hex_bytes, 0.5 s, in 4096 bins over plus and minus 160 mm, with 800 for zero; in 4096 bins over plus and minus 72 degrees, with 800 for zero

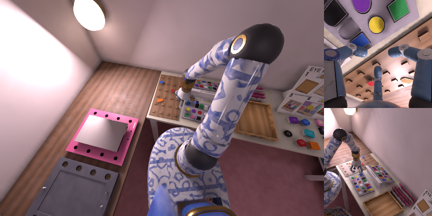R 139 688 427, 0 100 0, -99 0 -15, 45, tips 0 -31 133, 26 15 133, -27 15 133. Base. Camera 720, 0 87 49, 100 0 0

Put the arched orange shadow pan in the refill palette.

60AD0180C80E7FBB26AE6800800800800800800800800800800800800
